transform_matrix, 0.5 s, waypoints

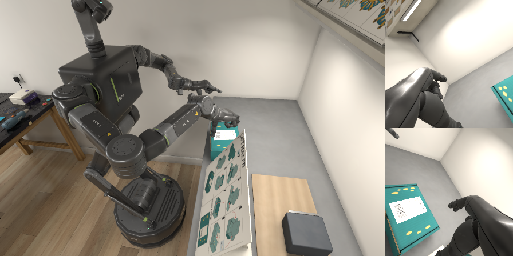R 516 8 1038, 10 10 -99, 68 71 14, 96, tips 15 -12 123, 24 106 124, 6 106 125, -10 40 66, -22 39 60. L 399 302 1010, 57 16 -81, -77 -23 -59, 72, tips 16 13 123, 16 -106 124, 7 -44 74, -10 -40 66, -21 -39 60. Base. Camera 589 -672 1606, -24 73 -64, 96 27 -4
right matrix: -0.722 0.685 0.098 0.516 0.692 0.715 0.102 0.008 0.000 0.141 -0.990 1.038; gripper: 0.096; thumb: 0.015 -0.012 0.123; index: 0.024 0.106 0.124; middle: 0.006 0.106 0.125; ring: -0.010 0.040 0.066; little: -0.022 0.039 0.060
left matrix: 0.281 -0.774 0.567 0.399 -0.960 -0.229 0.163 0.302 0.004 -0.590 -0.808 1.010; gripper: 0.072; thumb: 0.016 0.013 0.123; index: 0.016 -0.106 0.124; middle: 0.007 -0.044 0.074; ring: -0.010 -0.040 0.066; little: -0.021 -0.039 0.060
base: 0.000 0.000 0.000

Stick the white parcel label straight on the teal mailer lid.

right matrix: -0.722 0.685 0.097 0.515 0.692 0.715 0.102 0.007 0.000 0.141 -0.990 1.038; index: 0.024 0.105 0.125; ring: -0.010 0.040 0.065; little: -0.021 0.039 0.059
left matrix: 0.282 -0.774 0.567 0.398 -0.960 -0.229 0.164 0.300 0.003 -0.590 -0.807 1.011; thumb: 0.015 0.012 0.123; index: 0.015 -0.105 0.124
